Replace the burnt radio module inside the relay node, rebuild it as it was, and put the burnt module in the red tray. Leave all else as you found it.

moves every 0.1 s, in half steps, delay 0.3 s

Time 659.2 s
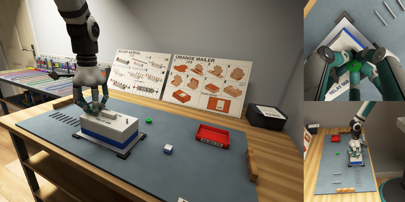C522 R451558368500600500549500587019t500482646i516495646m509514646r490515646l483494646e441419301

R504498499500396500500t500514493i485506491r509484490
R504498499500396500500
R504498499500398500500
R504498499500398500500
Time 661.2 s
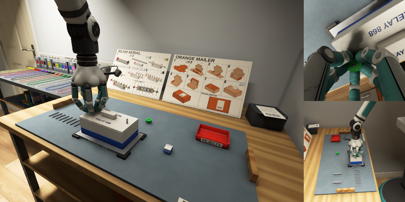C522 R451558368500600500464500407019t500482646i516495646m509514646r490515646l483494646e442419301

R502498499500524500500
R501498497500542500500t500499500m500500499r500500499
R501498497500560500500t500499500i501500500m500500499r499500500l500499500
R501498497502578499500t500497500i503499500m502502500r498501500l498498500
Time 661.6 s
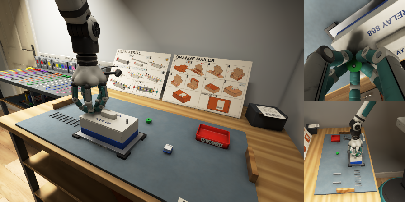C522 R451557368500600500459500409022t500481647i517495647m510516647r489517647l481494646e442419301

R501498497502594499500t500496500i506498500m503504500r496503500l495498500
R501498497500602500500m504504500
R501500497500602500500t500498500m502502500r498502500l498500500
R501500497500602500500i501500500r499500500
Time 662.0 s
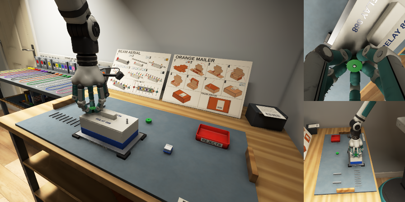C522 R451557368500600500420500440026t500479647i519494647m512517646r488518647l480493646e441419300

R501498497501602502500
R501498497501602502500
R501498497500602500500
R501498497500602500500
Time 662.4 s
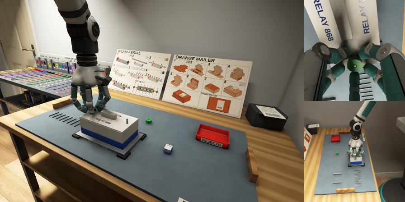C522 R451558368500600500401500514033t500476647i523492647m514520646r486520646l477492646e441419301

R501498497500602500500
R501498497500602500500
R501498497500602500500
R501498497500602500500
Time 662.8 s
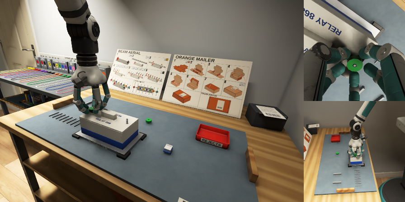C522 R451558368500600500439500579033t500476647i524493647m514520646r485520646l477493646e441419301

R501498497501602502500
R501498497501602502500
R503498497500602500500
R502498499500602500500
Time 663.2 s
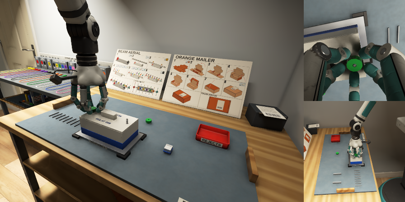C522 R451558368500600500512500599033t500476647i524493647m514520646r485520646l477493646e441419301

R501498497500602500500
R501498497500602500500
R501498497500602500500
R501498497500602500500
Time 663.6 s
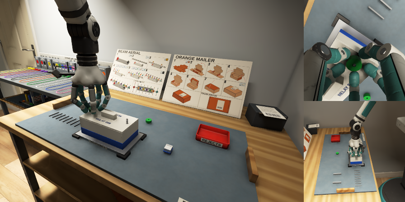C522 R451558368500600500578500563033t500476647i524493647m514520646r485520646l477493646e442419301

R501498497500602500500
R501498497502602499500
R501498497502602499500
R501498497500602500500
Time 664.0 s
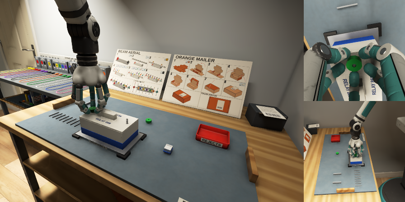C522 R451558368500600500599500490033t500476647i524493647m514520646r485520646l477493646e442419301

R501498497500602500500
R501498497500602500500
R501498497500586500500
R504498499500564500500
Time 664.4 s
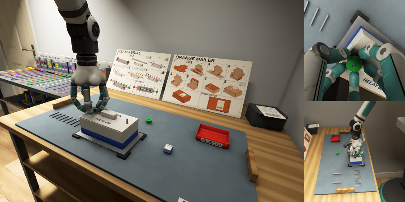C522 R451558368500600500564500423033t500476647i524493647m514520646r485520646l477493646e441419301

R503498497500538500500
R501498497500516500500
hold
hold
